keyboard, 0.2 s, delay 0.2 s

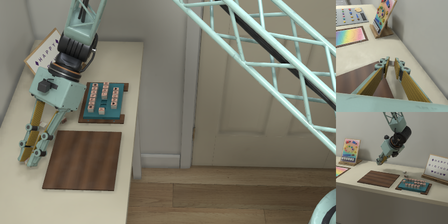R -371 965 808, -39 71 -59, -83 0 55, 21. Base. Camera 1035, 1 70 71, 100 -1 0

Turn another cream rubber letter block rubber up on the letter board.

> d13 w10 q8 x10
